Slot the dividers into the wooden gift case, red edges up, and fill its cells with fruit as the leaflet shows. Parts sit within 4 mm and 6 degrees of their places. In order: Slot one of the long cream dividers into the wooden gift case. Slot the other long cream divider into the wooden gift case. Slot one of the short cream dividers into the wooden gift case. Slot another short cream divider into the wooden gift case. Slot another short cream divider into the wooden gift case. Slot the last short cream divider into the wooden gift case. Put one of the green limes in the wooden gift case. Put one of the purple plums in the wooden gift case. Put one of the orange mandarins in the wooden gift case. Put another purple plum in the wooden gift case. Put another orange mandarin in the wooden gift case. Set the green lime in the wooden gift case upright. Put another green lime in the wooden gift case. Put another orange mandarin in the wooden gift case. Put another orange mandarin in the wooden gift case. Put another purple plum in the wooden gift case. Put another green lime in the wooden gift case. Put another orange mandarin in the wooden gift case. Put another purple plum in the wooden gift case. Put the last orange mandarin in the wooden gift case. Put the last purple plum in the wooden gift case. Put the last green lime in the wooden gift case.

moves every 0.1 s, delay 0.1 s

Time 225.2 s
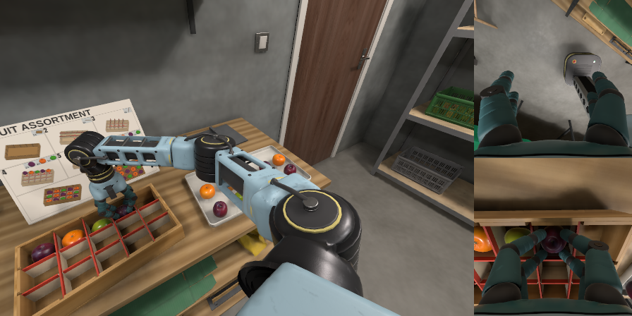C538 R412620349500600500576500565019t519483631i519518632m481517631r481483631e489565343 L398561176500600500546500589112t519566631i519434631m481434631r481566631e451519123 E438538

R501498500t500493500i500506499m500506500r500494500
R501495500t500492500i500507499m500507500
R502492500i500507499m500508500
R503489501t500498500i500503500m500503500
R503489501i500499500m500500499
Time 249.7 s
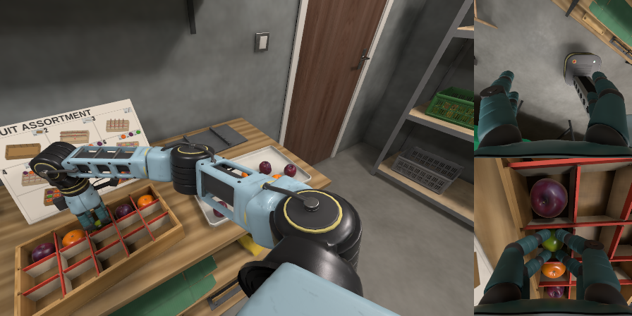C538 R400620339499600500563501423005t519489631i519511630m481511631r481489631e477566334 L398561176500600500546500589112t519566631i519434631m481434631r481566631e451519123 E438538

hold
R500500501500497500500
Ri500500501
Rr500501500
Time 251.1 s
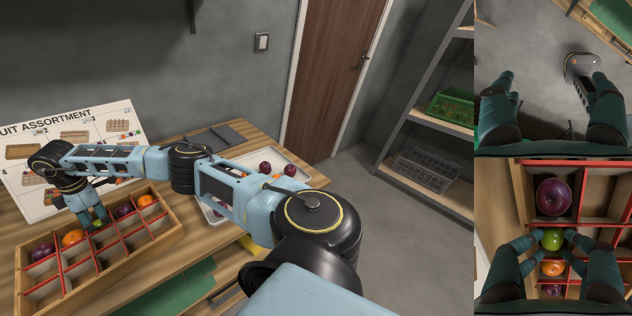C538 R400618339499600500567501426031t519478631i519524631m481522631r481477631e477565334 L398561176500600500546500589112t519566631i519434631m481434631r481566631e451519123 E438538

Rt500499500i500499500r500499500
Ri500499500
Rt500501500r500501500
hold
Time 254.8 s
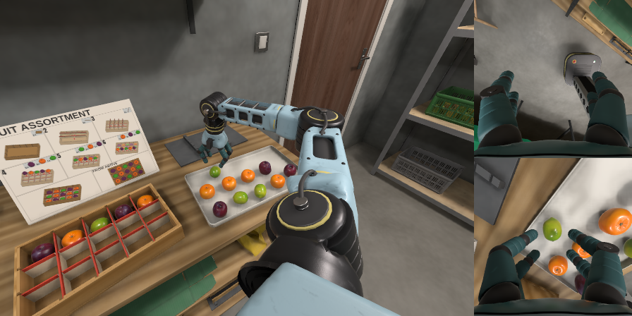C538 R480611399494599510595509469044t519470631i519530631m481530631r481470631e546553350 L397560176500600500546500589112t519566631i519434631m481434631r481566631e451519123 E438538

hold
hold
R500499499
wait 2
R499511500501498500500
R499522502501495500500
R498532504501494500500
R498535504
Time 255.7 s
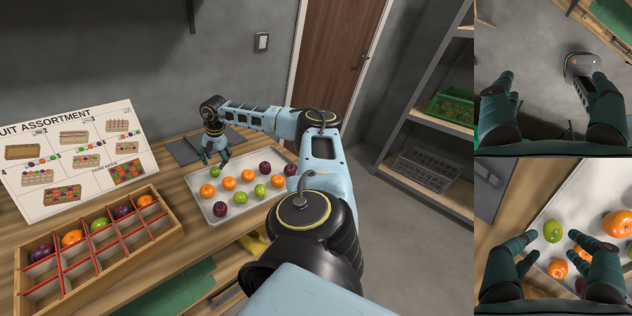C538 R479616400494599510596509472044t519470631i519530631m481530631r481470631e545554351 L397560176500600500546500589112t519566631i519434631m481434631r481566631e451519123 E438538

R498532503501497500500
R500525502
R500516501
hold
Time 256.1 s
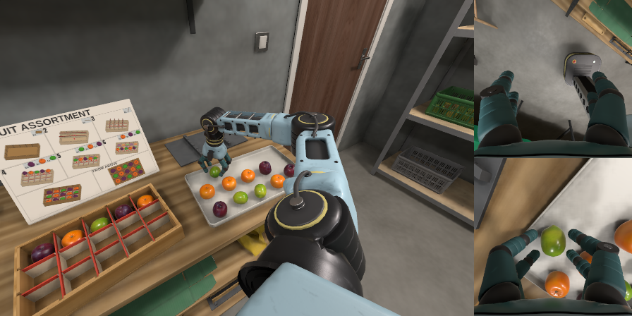C538 R479625401494599510596509475044t519470631i519530631m481530631r481470631e543556351 L397560176500600500546500589112t519566631i519434631m481434631r481566631e451519123 E438538

hold
Rt500505500i500495500m500495500r500505500
hold
Rt500505500i500495500m500495500
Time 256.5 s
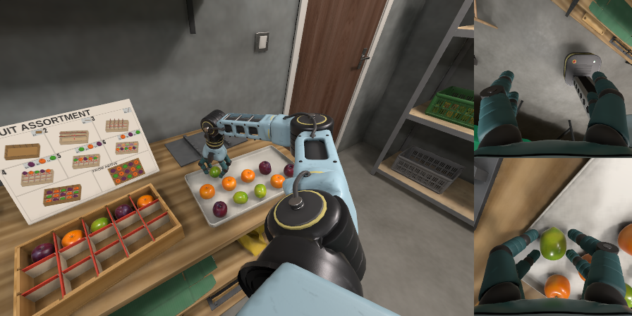C538 R479626401494599511596509475038t519474631i519527631m481527631r481473631e543557351 L397560176500600500546500589112t519566631i519434631m481434631r481566631e451519123 E438538

Rt500505500i500495500m500495500r500505500
Rt500505500i500495500m500495500r500505500
Rt500505500i500495500m500498500r500505500
Rt500499500i500495500m500500499r500499500
Rt500501499i500499499m500497499r500502499
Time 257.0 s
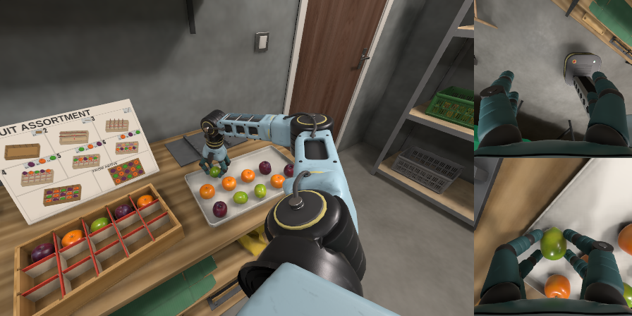C538 R478626401494599511596509475028t519478631i519522631m481525632r481477631e543557351 L397560176500600500546500589112t519566631i519434631m481434631r481566631e451519123 E438538

Rt500505499i500494498m500491498r500507498
Rt500509498i500490497m500487497r500513497
Rt500508498m500487497r500513497
Ri500490497
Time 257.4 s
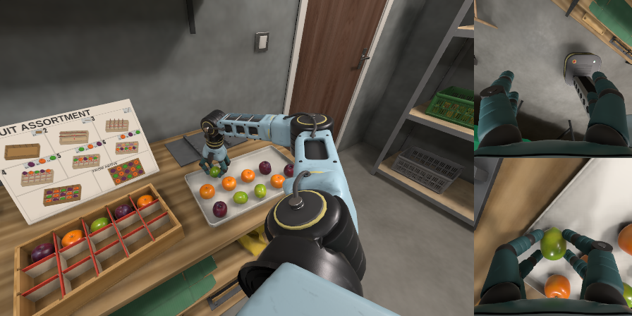C538 R479626401494599511596509475024t519480631i519520631m481523631r481478631e543557351 L397560176500600500546500589112t519566631i519434631m481434631r481566631e451519123 E438538

Rt500507498i500490497m500487496
Rr500512496
hold
Ri500489497m500486496
Rr500513496
R501497499t500507498
R501488498
R502476497
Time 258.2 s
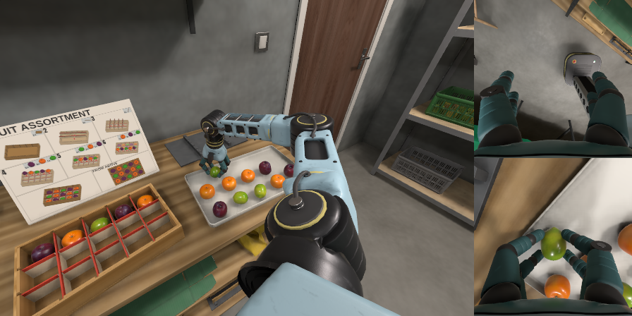C538 R479626401494599511596509475023t519481631i519520631m481523631r481478631e543556351 L397560176500600500546500589112t519566631i519434631m481434631r481566631e451519123 E438538

R502462495
R501452492
R494450484499502500500
R483455474498504500500
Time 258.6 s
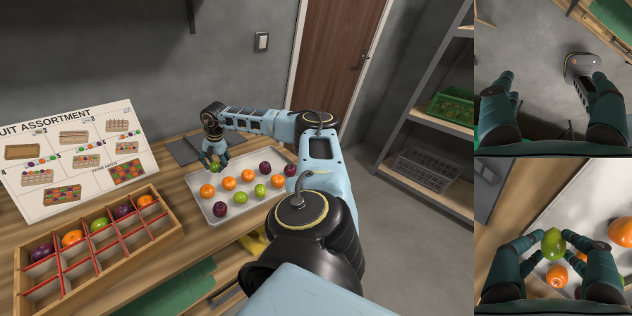C538 R479615400493599511596509475023t519481631i519520631m481523631r481478631e546554350 L397560176500600500546500589112t519566631i519434631m481434631r481566631e451519123 E438538

R470468463498506500500
R459482455498508499500
R452492450498509499500
R449497449498510499500e466508508
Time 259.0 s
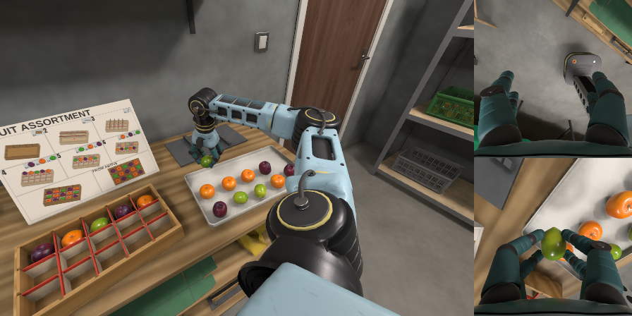C538 R468605387495599510594508467023t519481631i519520631m481523631r481478631e541555352 L397560176500600500546500589112t519566631i519434631m481434631r481566631e451519123 E438538

R448498448498510500500
R448499448498509500500
R449499447498509500500
R449499447497509500500
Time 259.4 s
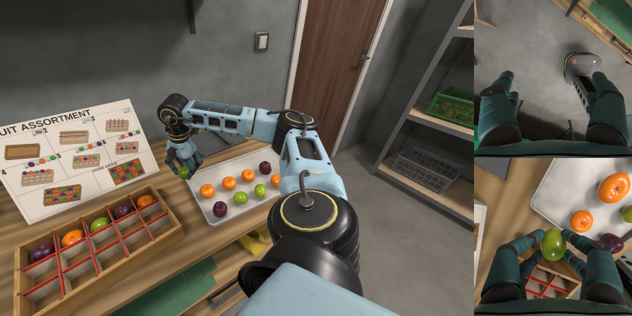C538 R454605373496600508591507459023t519481631i519520631m481523631r481478631e529558354 L397560176500600500546500589112t519566631i519434631m481434631r481566631e451519123 E438538

R449499447497510500500
R449500448497510500500
R449500448498510500500
R449499447498510500500
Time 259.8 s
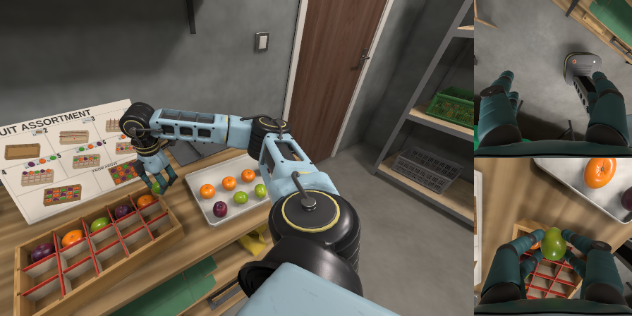C538 R438605357497600506586505449023t519481631i519520631m481523631r481478631e513561353 L398561176500600500546500589112t519566631i519434631m481434631r481566631e451519123 E438538

R448499447498510500500
R449499447498509500500
R449499448498509500500
R449499448498509500500
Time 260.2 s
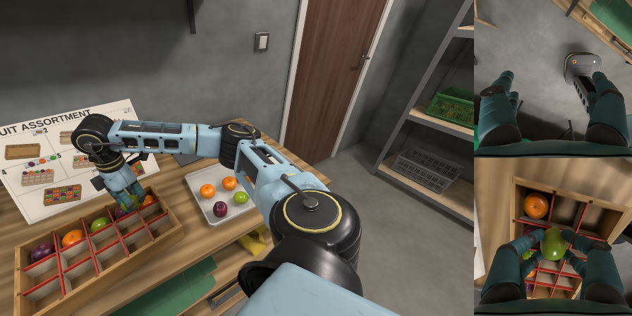C538 R422605340499600504580503440023t519481631i519520631m481523631r481478631e495563347 L398561176500600500546500589112t519566631i519434631m481434631r481566631e451519123 E438538

R449500448498510500500
R449500448498510501500
R449499448498510501500
R450500448499510501500
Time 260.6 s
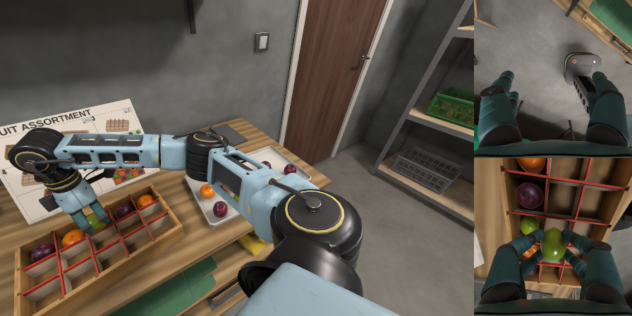C538 R406605324500600502573501432023t519481631i519520631m481523631r481478631e478562335 L398561176500600500546500589112t519566631i519434631m481434631r481566631e451519123 E438538

R452502451499509501500
R456505455499508501500
R465508464
R475510473
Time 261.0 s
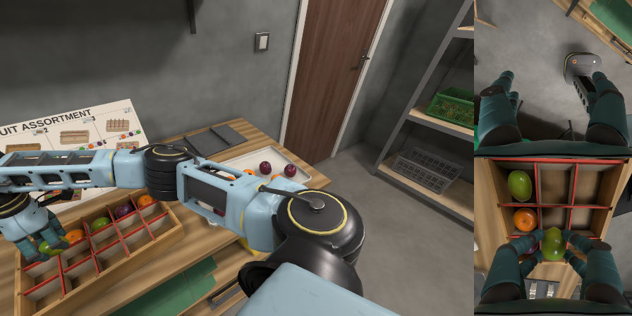C538 R391606309501600500566500425023t519481631i519520631m481523631r481478631e465559319 L398561176500600500546500589112t519566631i519434631m481434631r481566631e452519123 E438538

R485509484
hold
hold
hold
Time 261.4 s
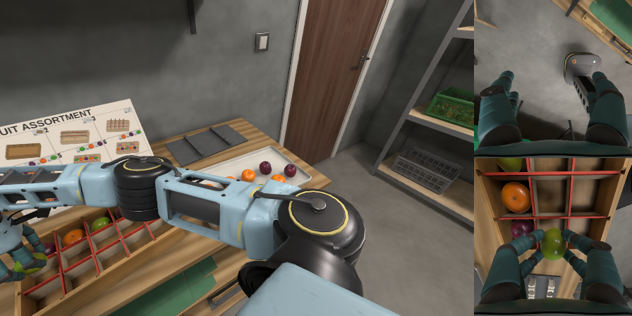C538 R386609304500600500565500424023t519481631i519520631m481523631r481478631e462559313 L398561176500600500546500589112t519566631i519434631m481434631r481566631e452519123 E438538

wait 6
R502499501
R503499502
hold
hold
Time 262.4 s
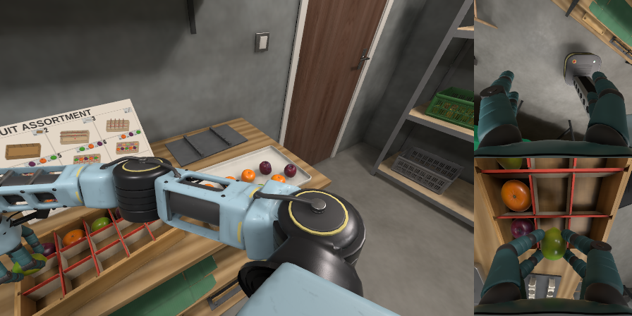C538 R386609304499600500565500424023t519481631i519520631m481523631r481478631e462559314 L398561176500600500546500589112t519566631i519434631m481434631r481566631e451519123 E438538

Ri501489496m501486496r501513496
hold
hold
R502507500
R502514501500500499500
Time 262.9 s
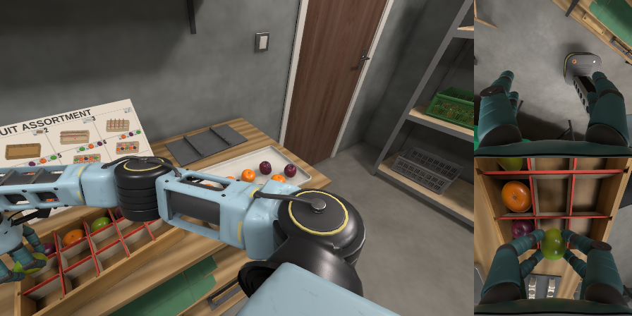C538 R386609304499600500565500424022t519481631i519519630m481523631r481478631e462559314 L398561176500600500546500589112t519566631i519434631m481434631r481566631e451519123 E438538

R502520501
R502521500
R501519500
R501515500t499505498i501492497m501489497r501510497
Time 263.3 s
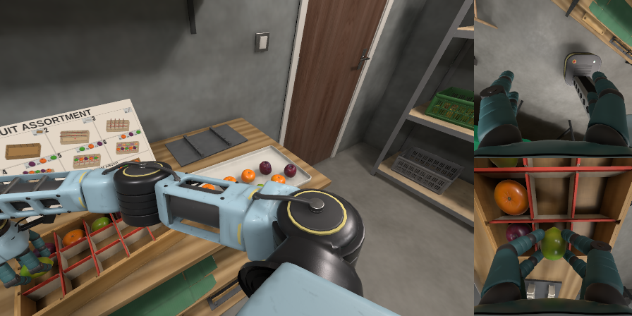C538 R386616304501600500565500424022t519481631i519519630m481523631r481478631e462562312 L398561176500600500546500589112t519566631i519434631m481434631r481566631e452519123 E438538

R502510500t500502499i500497499m500496499r500503499
R502505500t500499500i500501500m500501500r500499500
Rt500497500i500503500m500503500r500497500
hold
